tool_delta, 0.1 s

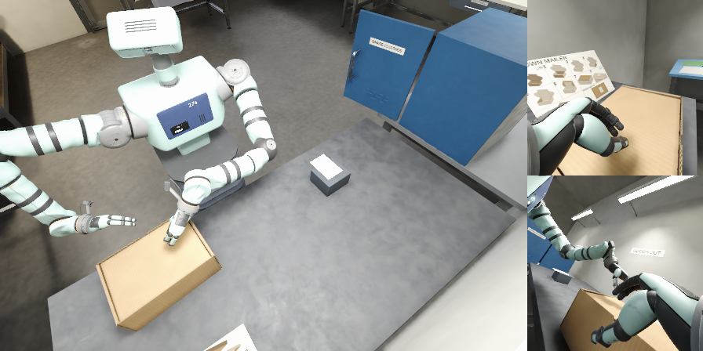R -519 776 417, 73 66 20, 69 -67 -29, 60, tips 13 3 105, 18 76 105, 4 76 105. L -360 752 354, -62 79 -1, -2 0 100, 11, tips 12 -28 104, 18 -51 105, 3 -51 105. Base. Camera 925, -6 79 61, 100 7 0

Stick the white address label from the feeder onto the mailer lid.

R500500500500500500501t500500500i500501501m500500500 L503503488500500500507t501504500i500496500m500496500 B500500500
